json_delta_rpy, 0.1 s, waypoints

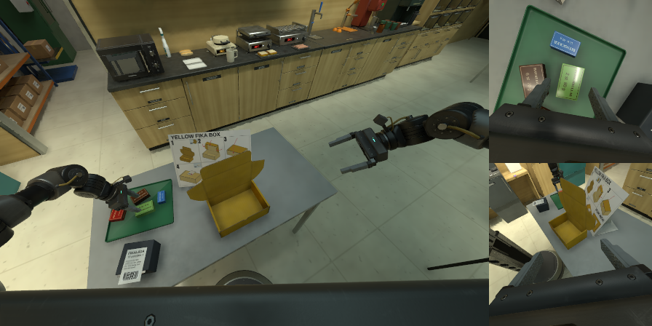R 502 -339 381, 3 83 -56, 100 -1 4, 110. L 485 504 90, 13 -28 -95, -90 -44 0, 73. Base. Camera 126 -1 807, 64 -1 -77, -2 -100 0

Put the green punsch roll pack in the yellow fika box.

{"right": {"position": {"x": 0.3, "y": -0.2, "z": -1.1}, "rotation": {"roll": 0.0, "pitch": -0.1, "yaw": 0.0}}, "left": {"position": {"x": 0.0, "y": 0.0, "z": -15.0}, "rotation": {"roll": 0.1, "pitch": 0.0, "yaw": 0.0}, "grip": 0.73}, "base": {"forward": 0.2, "left": 0.0, "turn_left": 0.0}}
